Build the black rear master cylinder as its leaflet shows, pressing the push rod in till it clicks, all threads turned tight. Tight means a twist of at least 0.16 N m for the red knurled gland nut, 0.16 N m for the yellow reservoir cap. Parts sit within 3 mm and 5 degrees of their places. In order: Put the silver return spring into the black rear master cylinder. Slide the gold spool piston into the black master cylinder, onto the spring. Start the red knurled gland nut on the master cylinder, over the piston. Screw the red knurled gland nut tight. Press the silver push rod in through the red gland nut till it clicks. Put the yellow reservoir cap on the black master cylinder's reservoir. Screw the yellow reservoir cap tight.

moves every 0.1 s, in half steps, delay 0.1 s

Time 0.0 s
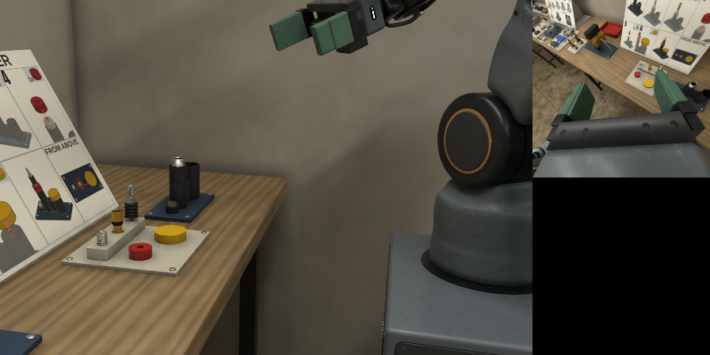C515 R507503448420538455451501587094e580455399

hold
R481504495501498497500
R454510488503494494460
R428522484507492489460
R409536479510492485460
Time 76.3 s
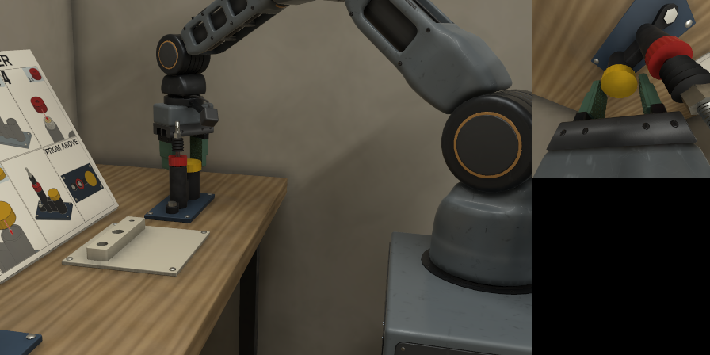C515 R463561507500600500427500432047e524478460

R500500500500500500490
R500500500500508500490
R504500502500544500490
R509500504500580500500
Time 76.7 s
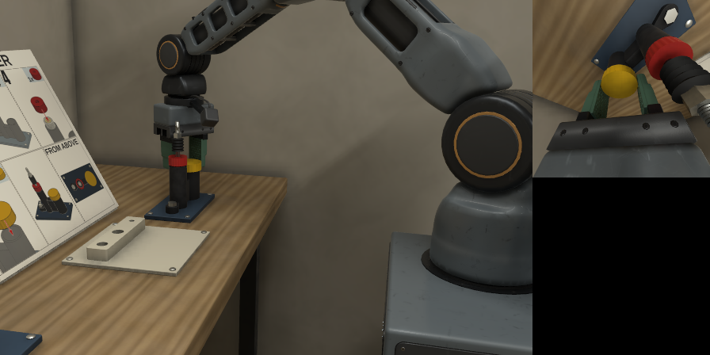C515 R463561507500600500426500433046e524478460

R511500503499596498500
R510500501499600498500
R512500500500600500500
R511500498500600500500
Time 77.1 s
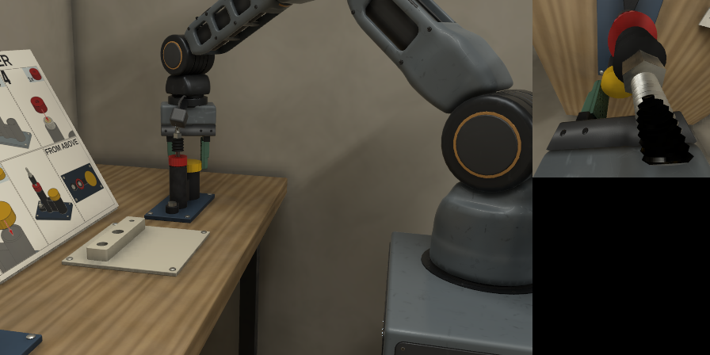C515 R465561508500600500400500493046e524477460

R510500494499600498500
R509500492499602498500
R507500492500602500500
R507500492500594500510
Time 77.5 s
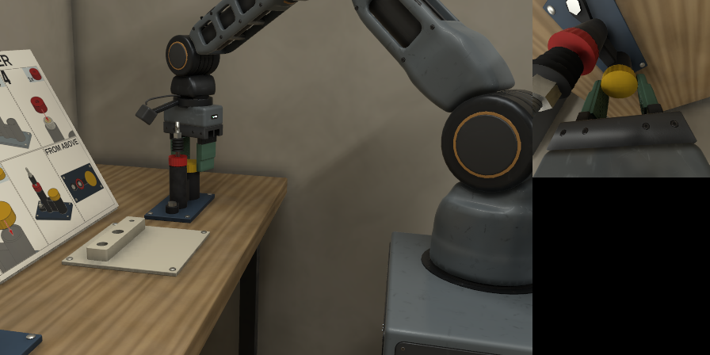C515 R467562507500600501422500563046e526475459

R503500494497558499500
hold
R500500500500504500500
R498500501500494500500
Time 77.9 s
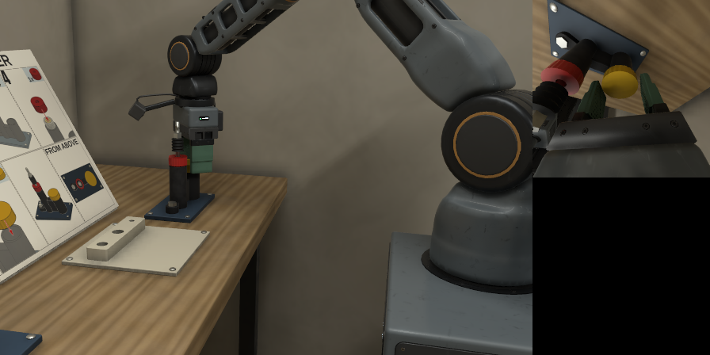C515 R468562506500600500457500590056e526475459

R498500504500458500500
R495500507500420500500
R493500508501402502500
R492500507501400502500
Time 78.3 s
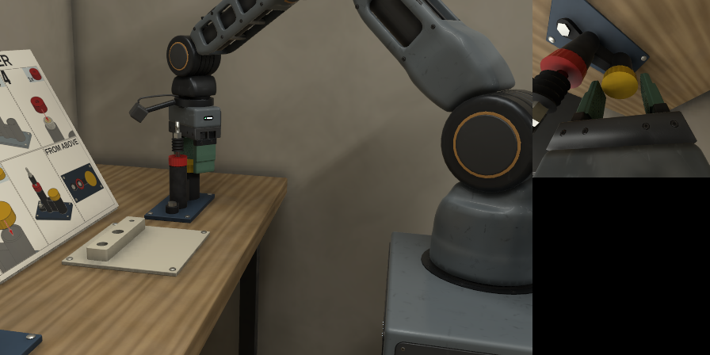C515 R467562506500600500433500574056e526475459

R491500505500400500500
R489500502500398500500
R488500500500398500500
R490500499500400500500
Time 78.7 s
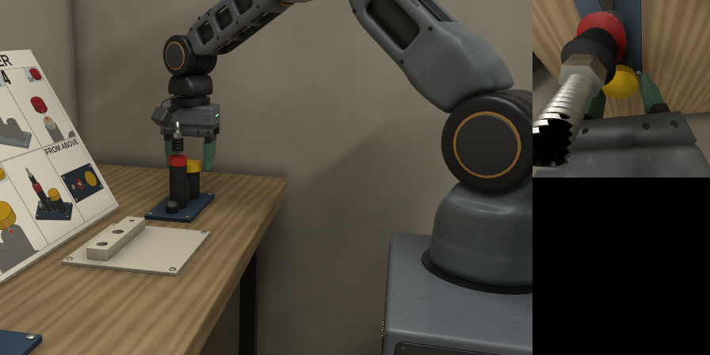C515 R465562508500600500400500508056e525477460

R489500497500400500500
R491500496500406500500
R494500497500442500500
R499500498500478500500
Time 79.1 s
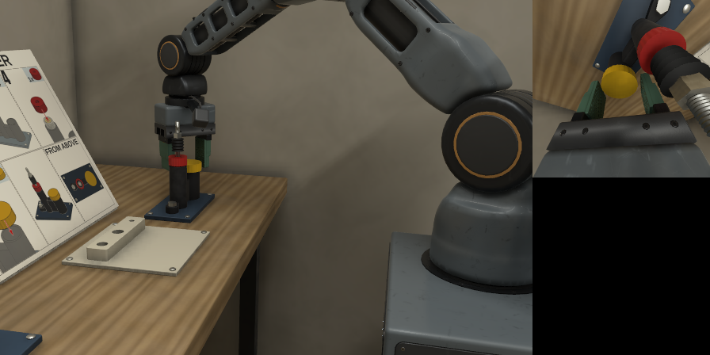C515 R463562507500600500421500439056e523478460

hold
R500500500
R500500500500502500460
R500500500500502500460
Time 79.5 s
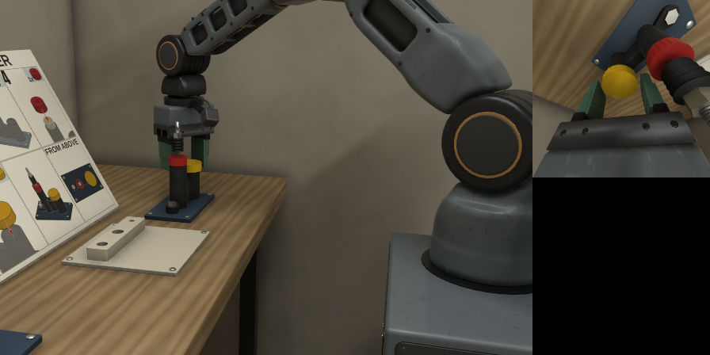C515 R463562507500600500427500432056e523478460

R500500500500500500460
hold
R500500500500500500460
R500500500500500500490
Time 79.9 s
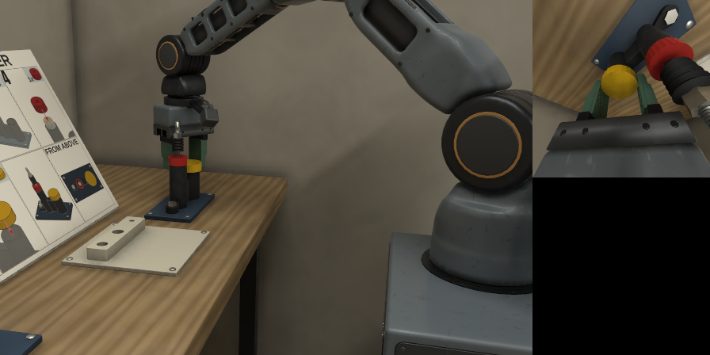C515 R463562507500600500427500432045e523478460

R500500500500508500490
R504500502500544500490
R507500505500582500500
R511500503500600500500
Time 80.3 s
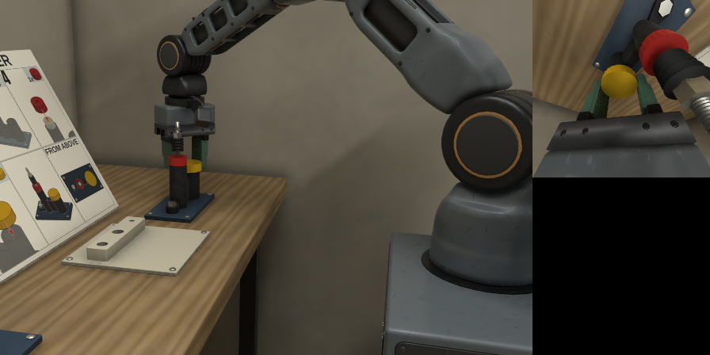C515 R463562507500600500414500450045e524478460

R511500503500602500500
R512500500500602500500
R511500498500604500500
R510500494500604500500
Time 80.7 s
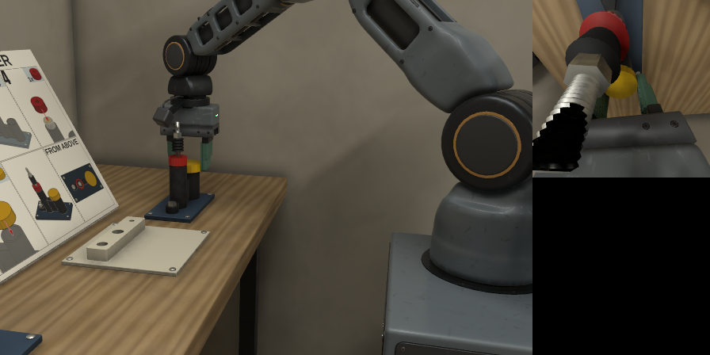C515 R466562508500600500403500523045e525477460

R509500492500602500500
R508500493499588498500
R505500493499570498500
R501500495500548500500
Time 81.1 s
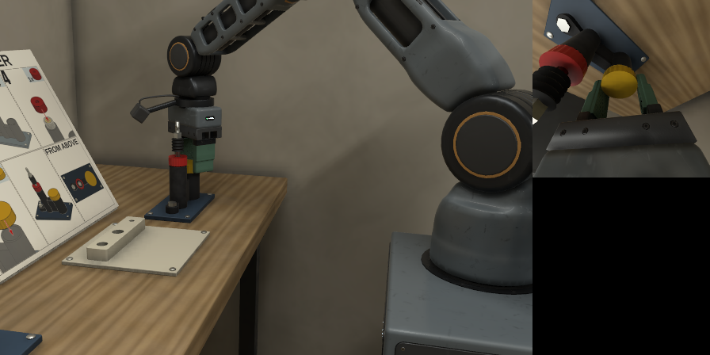C515 R467562506500600500440500580045e526475459

R501500497500532500500
R501500497
R499500498500506500500
hold
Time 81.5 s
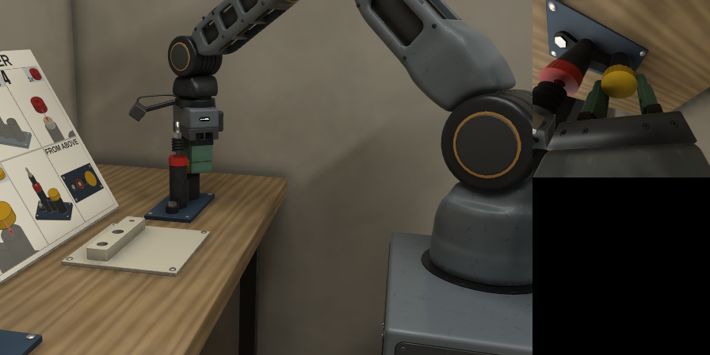C515 R468562506500600500456500590045e526475458

hold
R500500500500502500512
hold
hold
hold
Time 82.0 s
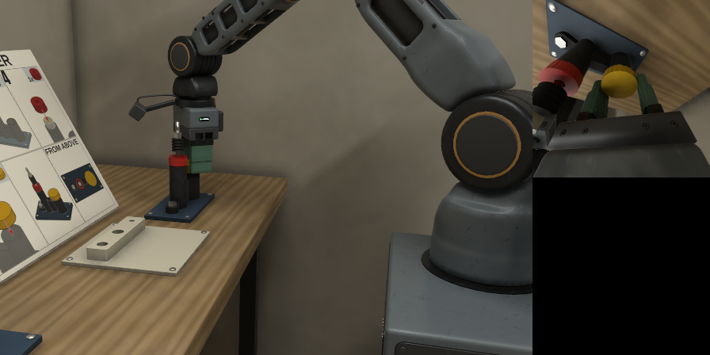C515 R468562506500600500457500590046e526475459

hold
hold
R500484500
R500456500
R504428495501500509500
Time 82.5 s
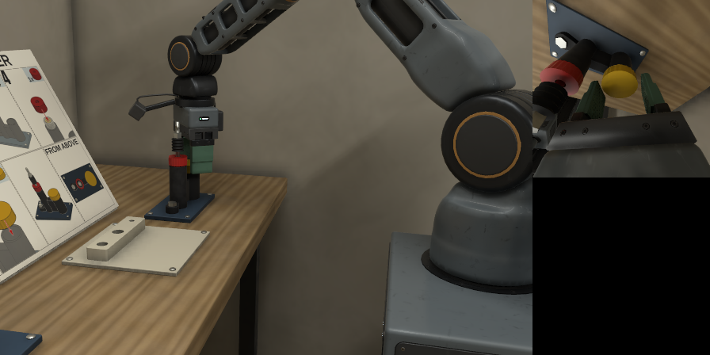C515 R468561506500600500458500591057e527474458

R509410488505500525500
R518406480509500539537
R526412473509500548500
R530426471509500548500
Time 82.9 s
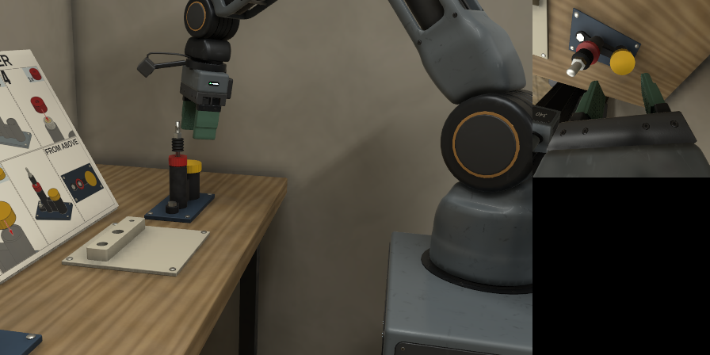C515 R470543503483599504458490590057e538463451

R530438471508500542500
R527450475505500532500
R523460480503500521500
R517474485503500512500
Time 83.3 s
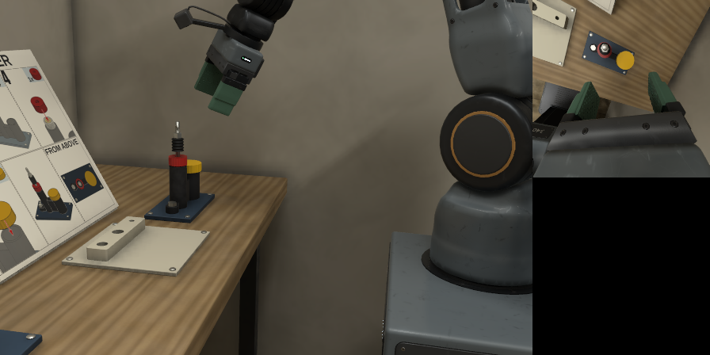C515 R476529497454588509464472589081e555454438

hold
hold
hold
hold
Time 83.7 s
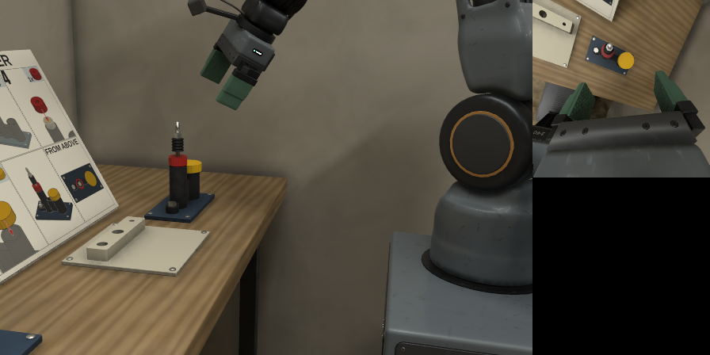C515 R478526495449585510466469589094e558453434

hold
hold
hold
hold
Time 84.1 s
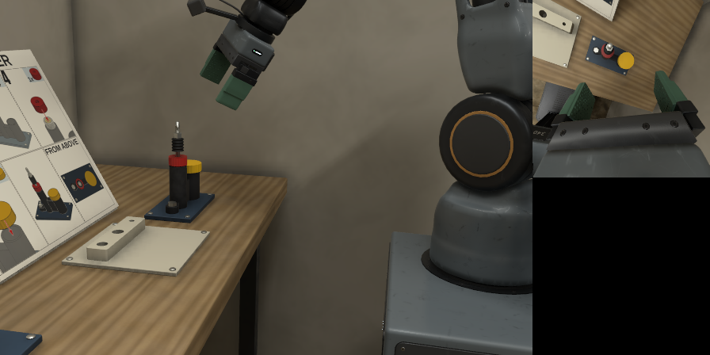C515 R478526495449585510466469589094e558453434

hold
hold
hold
hold
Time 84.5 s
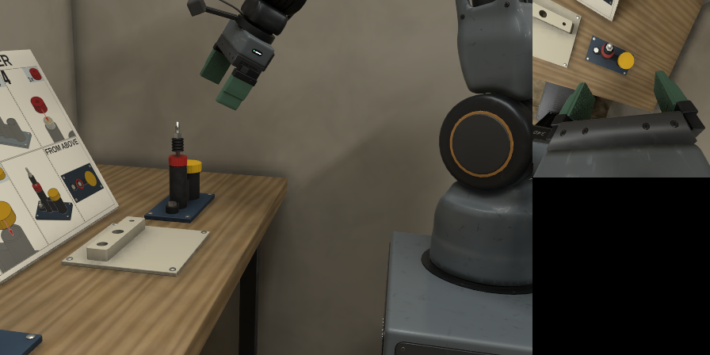C515 R478526495449585510466469589094e558453434

done
